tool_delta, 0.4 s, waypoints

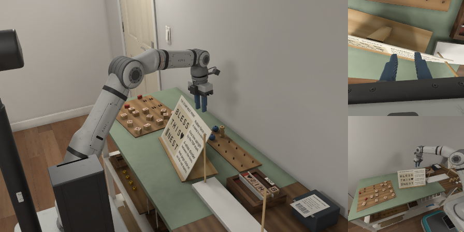R 80 700 1416, 2 100 -1, 60 -2 -80, 31. Base. Camera 978, -2 46 89, 100 5 0

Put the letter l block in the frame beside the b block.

R473372533501500492500 B500500500
